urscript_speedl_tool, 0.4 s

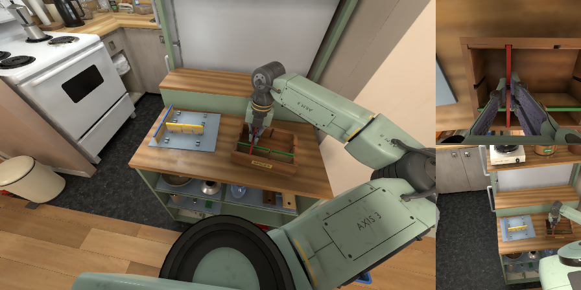R 140 459 420, 1 100 0, 96 -1 -29, 5. Camera 514, 0 77 64, 100 0 0

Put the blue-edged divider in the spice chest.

speedl(in_tool([0.000, 0.000, 0.000, 0.00, -0.01, 0.01]), a=5)
rq_move(217)
